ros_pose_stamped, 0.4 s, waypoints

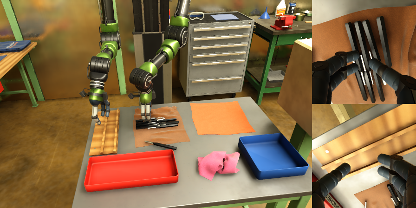R 558 -214 953, 0 1 -100, -97 23 0, 44, tips 0 -31 146, 12 30 147, -12 30 147. L 488 -11 901, 13 2 -99, -98 15 -12, 15, tips 0 17 145, 12 -16 146, -12 -16 146. Base. Camera 1395 76 1560, -84 -4 -54, -3 100 -4
right_pose: {position: {x: 0.5576, y: -0.2137, z: 0.9528}, orientation: {x: -0.622, y: 0.783, z: 0.002, w: 0.002}}
right_gripper: {position: 0.0437}
right_thumb: {thumb_x: 0.0000, thumb_y: -0.0309, thumb_z: 0.1457}
right_index: {index_x: 0.0115, index_y: 0.0301, index_z: 0.1465}
right_middle: {middle_x: -0.0115, middle_y: 0.0297, middle_z: 0.1469}
left_pose: {position: {x: 0.4879, y: -0.0108, z: 0.9007}, orientation: {x: -0.653, y: 0.755, z: -0.034, w: 0.056}}
left_gripper: {position: 0.0154}
left_thumb: {thumb_x: 0.0000, thumb_y: 0.0166, thumb_z: 0.1454}
left_index: {index_x: 0.0115, index_y: -0.0161, index_z: 0.1464}
left_middle: {middle_x: -0.0115, middle_y: -0.0157, middle_z: 0.1464}
base: {forward: 0.0000, left: 0.0000, turn_left: 0.000}

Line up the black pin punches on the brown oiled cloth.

right_pose: {position: {x: 0.5576, y: -0.2135, z: 0.9528}, orientation: {x: -0.622, y: 0.783, z: 0.002, w: 0.002}}
right_gripper: {position: 0.0438}
right_thumb: {thumb_x: 0.0000, thumb_y: -0.0307, thumb_z: 0.1457}
right_index: {index_x: 0.0115, index_y: 0.0302, index_z: 0.1465}
right_middle: {middle_x: -0.0115, middle_y: 0.0294, middle_z: 0.1470}
left_pose: {position: {x: 0.4812, y: -0.0133, z: 0.9029}, orientation: {x: -0.444, y: 0.887, z: -0.034, w: 0.118}}
left_gripper: {position: 0.0151}
left_thumb: {thumb_x: 0.0000, thumb_y: 0.0167, thumb_z: 0.1454}
left_index: {index_x: 0.0115, index_y: -0.0158, index_z: 0.1464}
left_middle: {middle_x: -0.0115, middle_y: -0.0158, middle_z: 0.1464}
base: {forward: -0.0001, left: 0.0002, turn_left: 0.000}
